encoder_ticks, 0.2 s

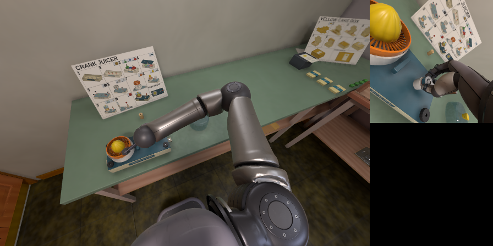R joints 95 28 71 120 -133 -81 100, 453 12 96, 3 -6 -100, 100 -2 3, 17, tips 13 25 104, 20 54 105, 5 55 105, -8 36 47. Torso joints 830. Base. Head -22 55. Camera 118 -28 632, 53 -21 -82, -37 -93 0
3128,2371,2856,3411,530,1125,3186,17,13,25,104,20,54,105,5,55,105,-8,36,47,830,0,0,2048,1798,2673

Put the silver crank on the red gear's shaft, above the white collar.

3128,2370,2856,3410,530,1124,3187,2,13,31,102,19,50,104,5,51,104,-8,35,47,830,0,0,2048,1799,2672
